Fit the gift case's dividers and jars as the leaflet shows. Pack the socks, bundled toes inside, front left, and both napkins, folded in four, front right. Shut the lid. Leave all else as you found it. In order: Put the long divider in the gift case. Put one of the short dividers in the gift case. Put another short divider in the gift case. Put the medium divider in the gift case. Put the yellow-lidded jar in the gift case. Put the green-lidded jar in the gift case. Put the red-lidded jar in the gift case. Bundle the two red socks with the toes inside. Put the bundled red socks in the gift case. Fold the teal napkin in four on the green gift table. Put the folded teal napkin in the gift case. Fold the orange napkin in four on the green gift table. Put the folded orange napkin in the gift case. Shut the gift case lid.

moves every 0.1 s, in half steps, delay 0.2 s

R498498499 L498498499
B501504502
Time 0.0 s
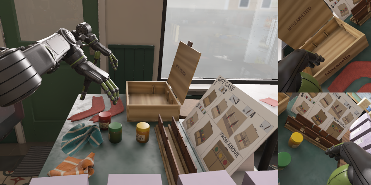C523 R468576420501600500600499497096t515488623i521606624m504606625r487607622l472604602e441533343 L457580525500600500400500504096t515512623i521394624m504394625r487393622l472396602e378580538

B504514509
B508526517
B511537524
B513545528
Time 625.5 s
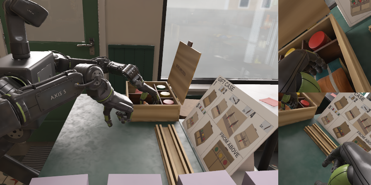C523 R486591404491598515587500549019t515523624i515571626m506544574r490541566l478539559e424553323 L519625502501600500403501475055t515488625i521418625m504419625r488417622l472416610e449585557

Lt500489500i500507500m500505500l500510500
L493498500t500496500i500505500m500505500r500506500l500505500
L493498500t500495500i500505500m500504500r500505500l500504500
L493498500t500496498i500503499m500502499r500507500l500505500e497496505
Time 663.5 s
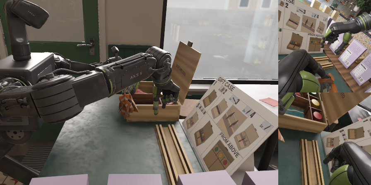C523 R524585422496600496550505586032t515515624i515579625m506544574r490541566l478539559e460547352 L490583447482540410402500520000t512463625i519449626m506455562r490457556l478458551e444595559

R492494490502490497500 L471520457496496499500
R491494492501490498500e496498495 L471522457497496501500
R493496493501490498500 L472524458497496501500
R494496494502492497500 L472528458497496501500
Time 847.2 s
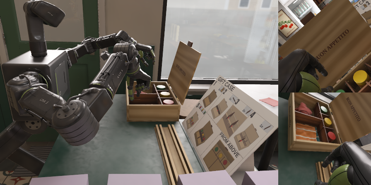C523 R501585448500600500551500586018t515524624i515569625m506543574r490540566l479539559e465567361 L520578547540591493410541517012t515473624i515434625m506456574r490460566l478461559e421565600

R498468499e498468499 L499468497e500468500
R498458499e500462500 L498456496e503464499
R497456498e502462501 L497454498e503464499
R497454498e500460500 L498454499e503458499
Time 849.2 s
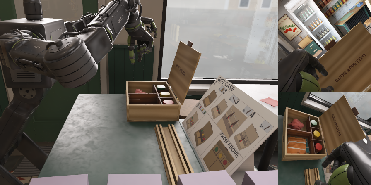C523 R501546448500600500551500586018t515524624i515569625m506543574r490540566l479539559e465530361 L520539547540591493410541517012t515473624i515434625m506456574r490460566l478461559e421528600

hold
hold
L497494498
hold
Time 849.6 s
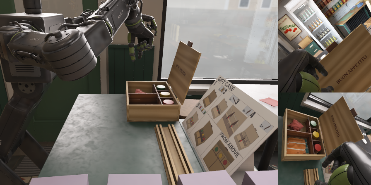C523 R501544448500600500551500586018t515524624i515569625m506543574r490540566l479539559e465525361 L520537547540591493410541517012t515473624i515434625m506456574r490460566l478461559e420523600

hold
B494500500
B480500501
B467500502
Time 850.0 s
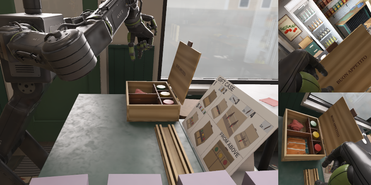C523 R501544448500600500551500586018t515524624i515569625m506543574r490540566l479539559e465525361 L520536547540591493410541517012t515473624i515434625m506456574r490460566l478461559e421524600

B464500502
B472500501
hold
hold
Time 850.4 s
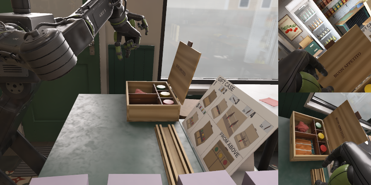C523 R486543447500600500550500586018t515524624i515569625m506543574r490540566l479539559e454525360 L505535547541591493411541517012t515473624i515434625m506456574r490460566l478461559e407524600

hold
hold
hold
hold
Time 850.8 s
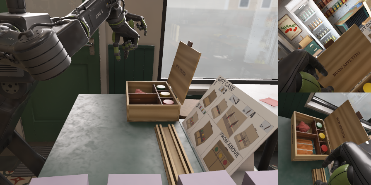C523 R488545448499600500550501586018t515524624i515569625m506543574r490540566l479539559e451526360 L508538547539592493410540517012t515473624i515434625m506456574r490460566l478461559e406523599

hold
hold
hold
hold
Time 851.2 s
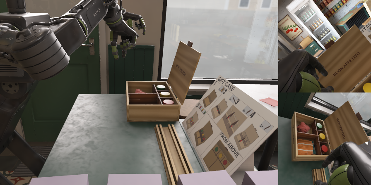C523 R485543447500600500550500586018t515524624i515569625m506543574r490540566l479539559e451525360 L504536547541591493410541517012t515473624i515434625m506456574r490460566l478461559e405524599

L508498495
L510492492
L523490486500498500500
R495496497 L540492483
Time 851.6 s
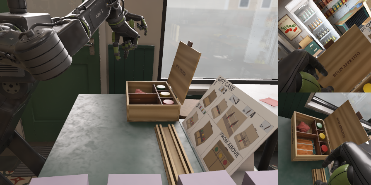C523 R487544447500600500550500586018t515524624i515569625m506543574r490540566l479539559e451525360 L507536546540591493410541517012t515473624i515434625m506456574r490460566l478461559e406523599

L553494482500498500500
L558494481501496498500
L556492479501496498500
L556494479
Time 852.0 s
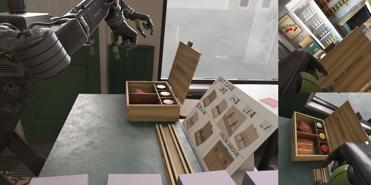C523 R486544447500600500550500586018t515524624i515569625m506543574r490540566l479539559e451525360 L517535543540591493410540515012t515473624i515434625m506456574r490460566l478461559e415522596

L555494481498496499500
L554494483e547490468
L556494484501496498500e547484464
L556496484
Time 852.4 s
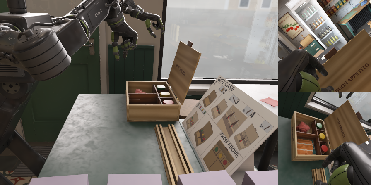C523 R486544447500600500550500586018t515524624i515569625m506543574r490540566l479539559e451525360 L530535539540591494409540513012t515473624i515434625m506456574r490460566l478461559e427521589

L556496484500498500500
L555496488500496500500
L555498488
L555498488501496498500
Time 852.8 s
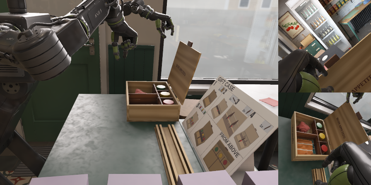C523 R486544447500600500550500586018t515524624i515569625m506543574r490540566l479539559e451525360 L543534536540592495409540511012t515473624i515434625m506456574r490460566l478461559e437518581

L555498488
L557502489500496500500
L556506491
L554510490500496500500
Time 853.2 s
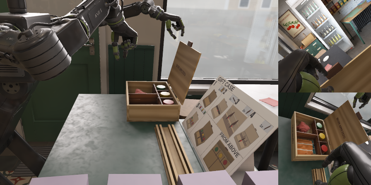C523 R486544447500600500550500586018t515524624i515569625m506543574r490540566l479539559e451525360 L556535533540592496409540509012t515473624i515434625m506456574r490460566l478461559e446518571

L550512492
L545512493500498500500
L531508496500498500500
L518504498
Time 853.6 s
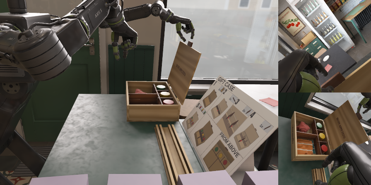C523 R486544447500600500550500586018t515524624i515569625m506543574r490540566l479539559e451525360 L569537532539592497408539507012t515473624i515434625m506456574r490460566l478461559e455519558

L506500502
hold
hold
hold
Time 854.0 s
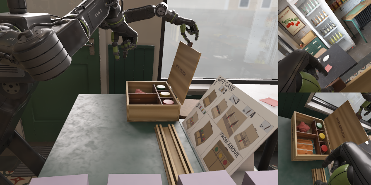C523 R486544447500600500550500586018t515524624i515569625m506543574r490540566l479539559e451525360 L573539531539592497408539506013t515473624i515434625m506456574r490460566l478461559e458519549

hold
hold
L494500501
L492500502
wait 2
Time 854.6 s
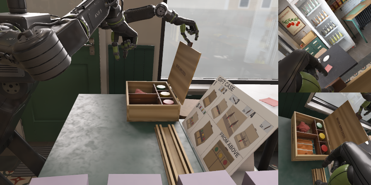C523 R486544447500600500550500586018t515524624i515569625m506543574r490540566l479539559e451525360 L573539531539592497408539506013t515473624i515434625m506456574r490460566l478461559e458519549

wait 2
L496498499
L494502501
L494506501
L494508501
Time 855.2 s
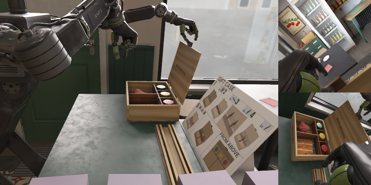C523 R486544447500600500550500586018t515524624i515569625m506543574r490540566l479539559e451525360 L573539531539592497408539506013t515473624i515434625m506456574r490460566l478461559e458519550

L493508500
L493508500501500503500
L494508498
L494508498
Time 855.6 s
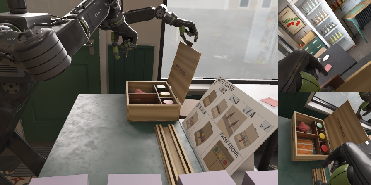C523 R486544447500600500550500586018t515524624i515569625m506543574r490540566l479539559e451525360 L572541532539592497408539506013t515473624i515434625m506456574r490460566l478461559e458520551

L493510500
L493508500
L494508501e501498498
L494510501
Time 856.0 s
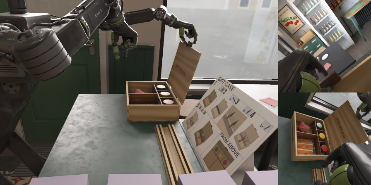C523 R486544447500600500550500586018t515524624i515569625m506543574r490540566l479539559e451525360 L572544531538593498408538506013t515473624i515434625m506456574r490460566l478461559e458521552

L494506501
L494506498
hold
L496500499
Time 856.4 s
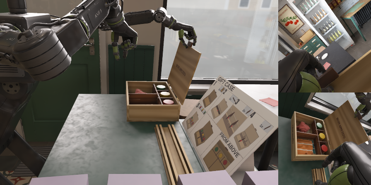C523 R486544447500600500550500586018t515524624i515569625m506543574r490540566l479539559e451525360 L571546531538593498408538506013t515473624i515434625m506456574r490460566l478461559e457522553

hold
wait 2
L493498500
L490496501499500502500
L487496501
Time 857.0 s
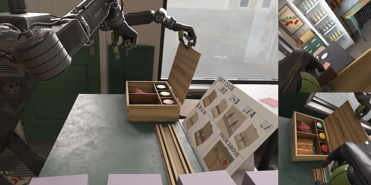C523 R486544447500600500550500586018t515524624i515569625m506543574r490540566l479539559e451525360 L571546531538593498408538506013t515473624i515434625m506456574r490460566l478461559e457522553

L486494500501498503500
L486494500
L487494498
L487494498
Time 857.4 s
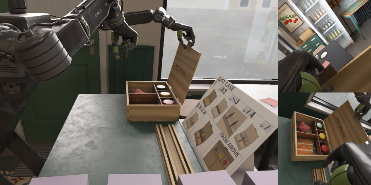C523 R486544447500600500550500586018t515524624i515569625m506543574r490540566l479539559e451525360 L569546531536593498407536506013t515473624i515434625m506456574r490460566l478461559e456521555

L486494500
L484494499501500503500
L484494499
L487494498
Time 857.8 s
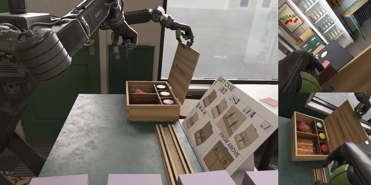C523 R486544447500600500550500586018t515524624i515569625m506543574r490540566l479539559e451525360 L567546531536593498407536505013t515473624i515433625m506456574r490460566l478461559e455521558

L488496500499500502500
L490496501
L493496500
hold
